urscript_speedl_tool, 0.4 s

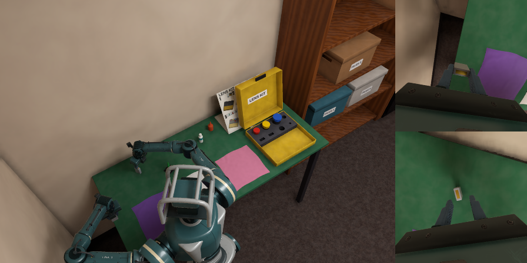R -479 1668 1150, -22 97 12, 50 0 87, 39. L -562 1601 780, -10 98 16, 85 0 53, 35. Base. Camera 1764, -5 77 64, 100 7 0

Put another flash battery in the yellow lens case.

speedl(in_tool([0.010, -0.017, 0.063, 0.00, 0.01, -0.04]), a=5) # right
rq_move(170) # right
speedl(in_tool([0.000, 0.000, 0.000, 0.00, 0.00, 0.00]), a=5) # left
rq_move(254) # left
set_base([0.000, 0.000, 0.000])
